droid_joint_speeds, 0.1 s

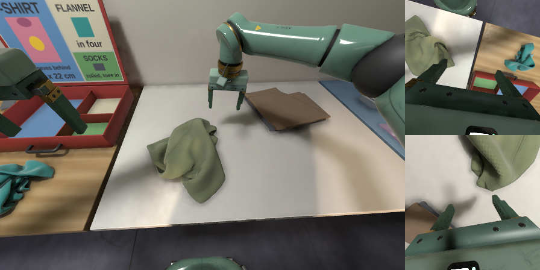R joints 115 18 -100 72 -112 105 -151, 612 -103 127, 0 -1 -100, 17 99 -1, 87. L joints 144 63 -99 124 164 -126 107, 397 269 262, 0 0 -100, 0 100 0, 110. Torso joints 202. Base. Head -3 50. Camera 206 -4 449, 64 -3 -76, -5 -100 0

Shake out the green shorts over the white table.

[-0.08, -0.32, 0.03, -0.12, -0.01, -0.05, 0.23, 0.25, 0.00, -0.02, 0.00, 0.00, 0.00, 0.01, 0.01, 0.00, 0.000, 0.000, 0.000, 0.00, 0.00, 0.00]
